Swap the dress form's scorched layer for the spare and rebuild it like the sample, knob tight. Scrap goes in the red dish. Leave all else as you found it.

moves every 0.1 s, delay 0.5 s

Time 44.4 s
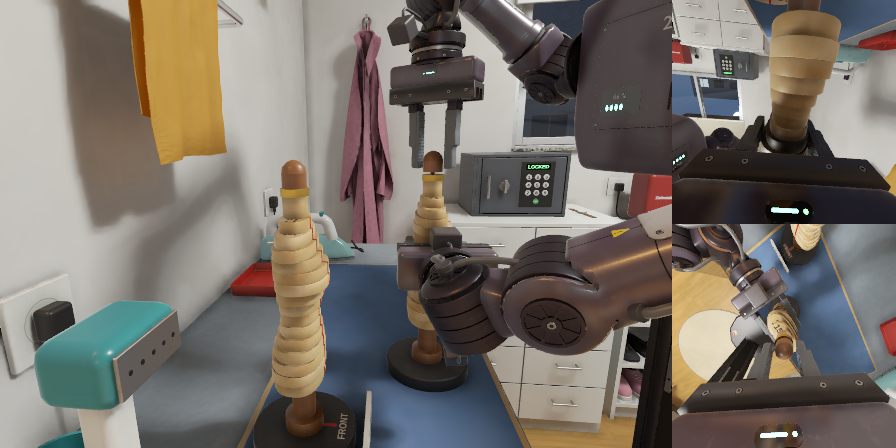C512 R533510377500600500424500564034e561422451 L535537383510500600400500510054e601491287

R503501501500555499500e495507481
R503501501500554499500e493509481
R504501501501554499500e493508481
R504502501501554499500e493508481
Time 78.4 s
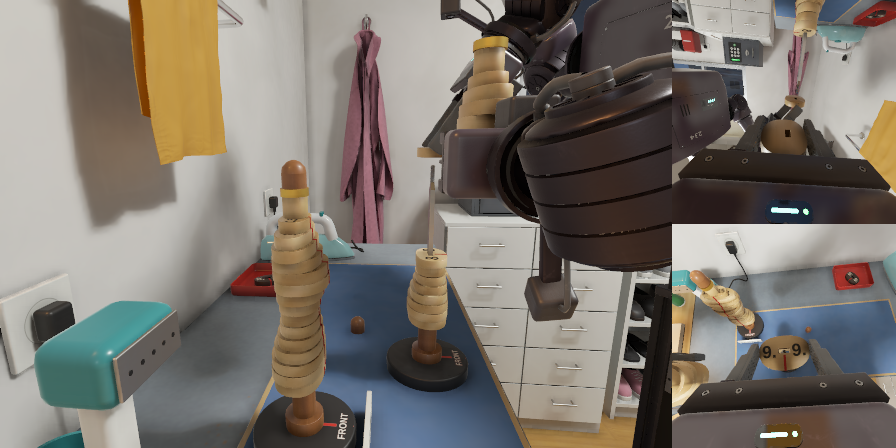C512 R532503378443582507512500599070e578407438 L537505345510500600400500510054e622474271

hold
hold
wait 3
R504502500
R504503500
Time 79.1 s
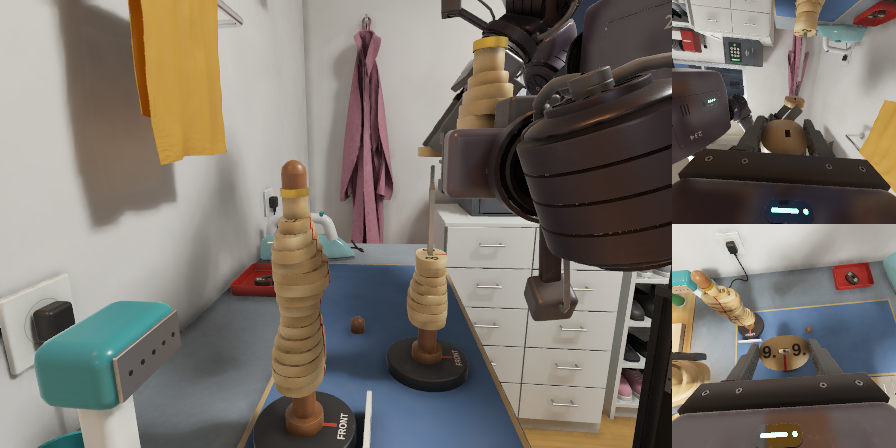C512 R532503378443582507512500599070e578407438 L537505346510500599401500510054e622474271

R503505501
R503506501
R504507501
R504507500
R504506500
R504504501
R504503501
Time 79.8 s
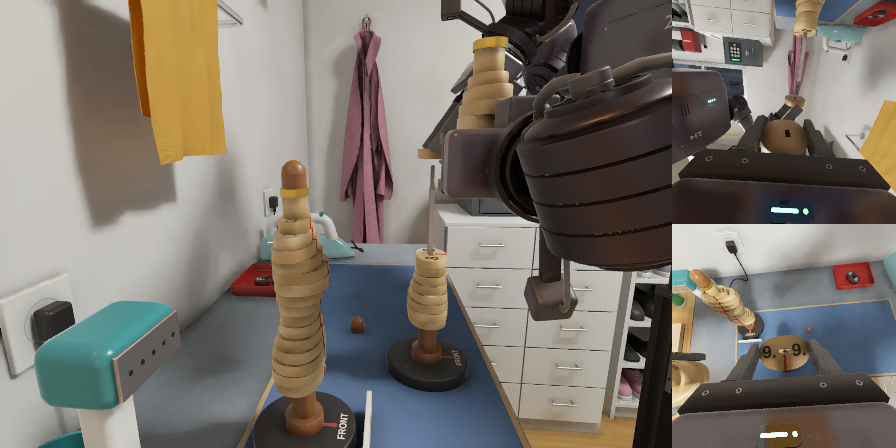C512 R532504378443582507512500599070e578408438 L537505345510500599401500510054e622474271

hold
hold
hold
R504502500
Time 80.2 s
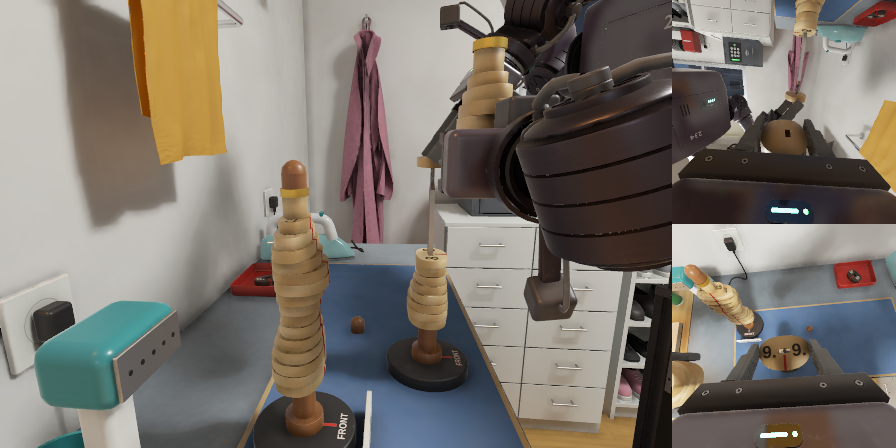C512 R531507377443582507512500599070e576409437 L537505346510500599401500510054e622474271

R504505500
R504510501
R504514501
R504517501
R504518501e486516486
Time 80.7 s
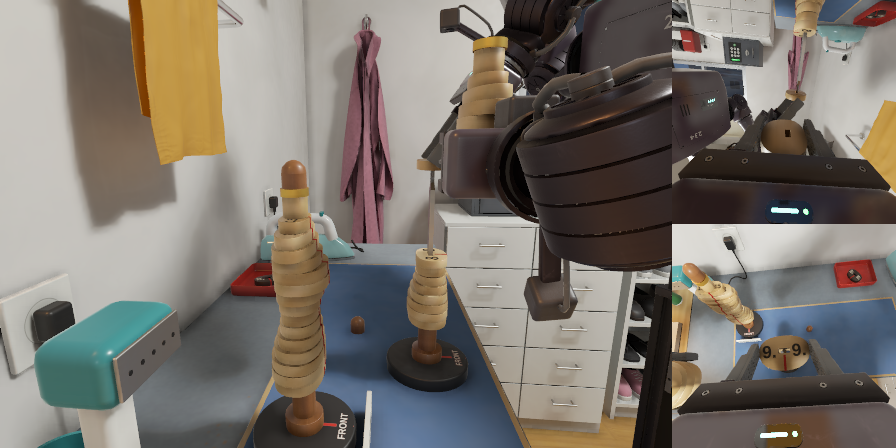C512 R531508378443582507512500599070e576409436 L537505346510500599401500510054e622474271

R504521501e486517485
R504524500
R505527500 L502500501
R504529501
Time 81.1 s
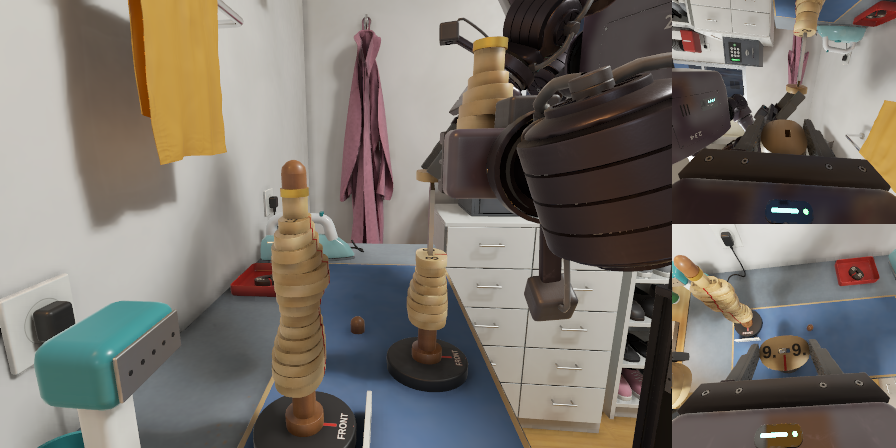C512 R531512378443582507512500599070e575410435 L537505345510500600400500510054e622474271

R504528501499501499500
R504526501
R504521501
R504516501
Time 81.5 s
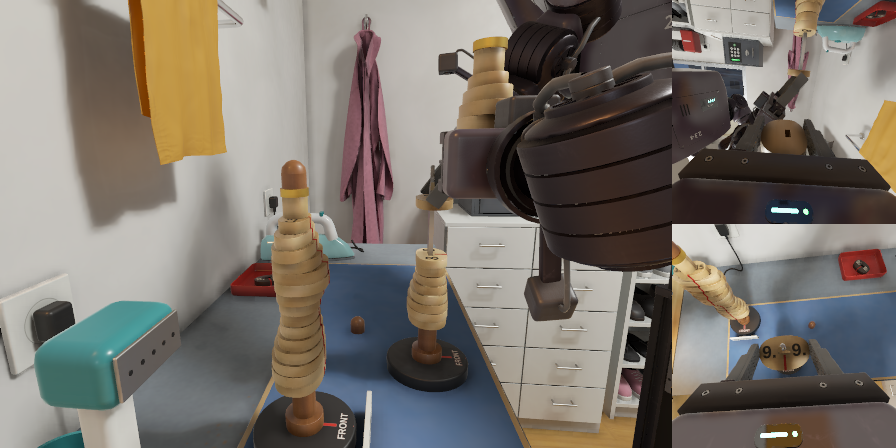C512 R531522377443582507512500599070e572414430 L537505345510500600400500510054e622475271

R504511501e484522498
R504507501e483521502
Re487516502
hold
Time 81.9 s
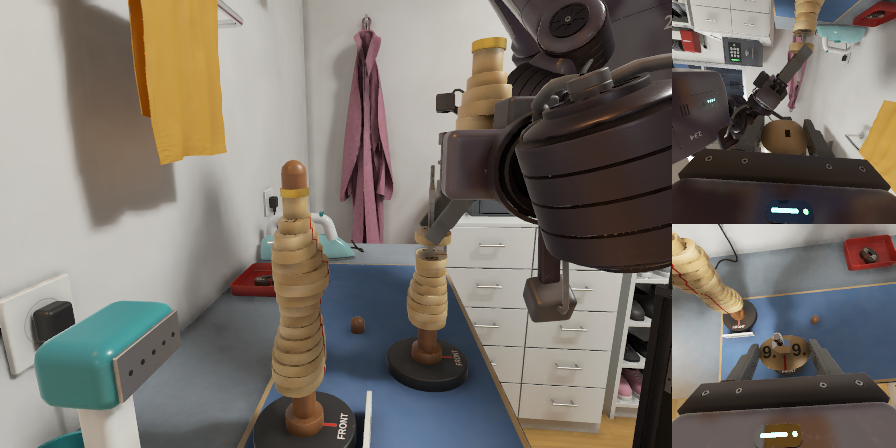C512 R531534378443582507513500599070e568421424 L537505345510500600400500510054e622475271

hold
R504500500500500500522
hold
hold
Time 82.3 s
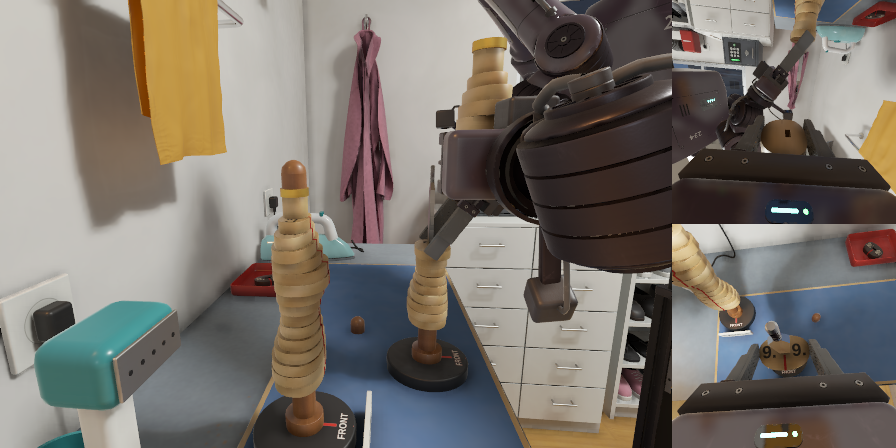C512 R531538378443582507513500599070e564426423 L537505345510500600400500510054e622475271

R504501501
hold
hold
R504500501
R507497500
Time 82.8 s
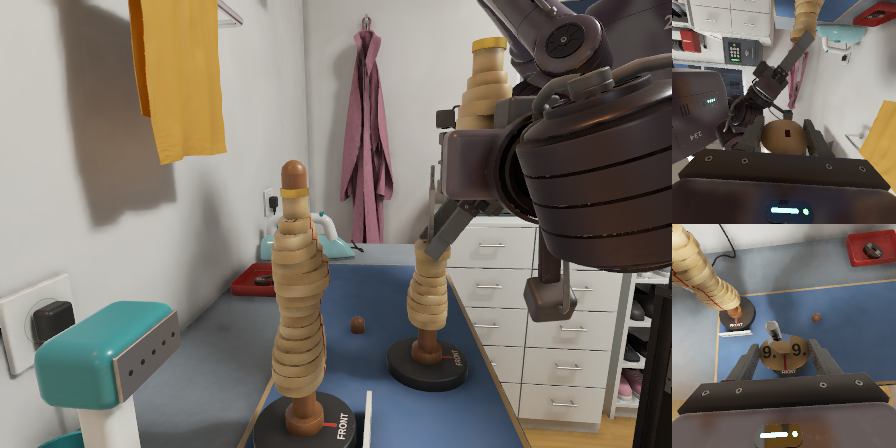C512 R531538377443582507512500599070e564426423 L537505345510500600400500510054e622475271

R510492500
R513485499501500499500
R513479499501500498500
R505476500502498494500
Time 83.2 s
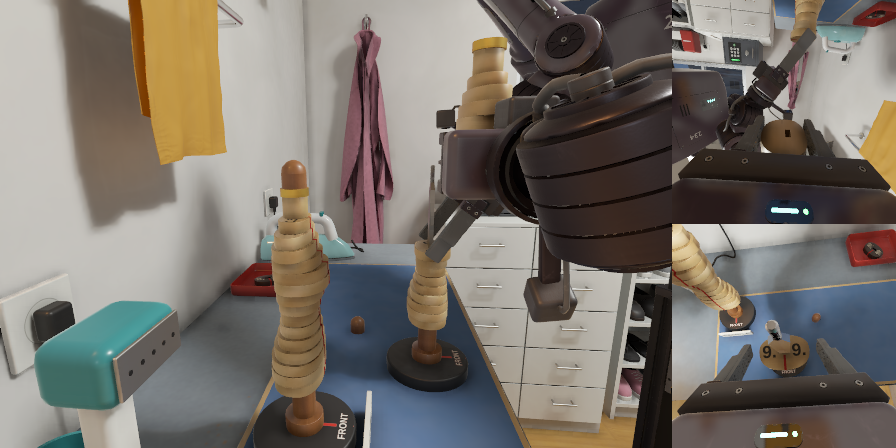C512 R531538377443582507512500599092e564426423 L537505345510500600400500510054e622475271

R492476501503494489500
R477479504503489484500
R467484509503483481500
R465492514500476482500e485512532
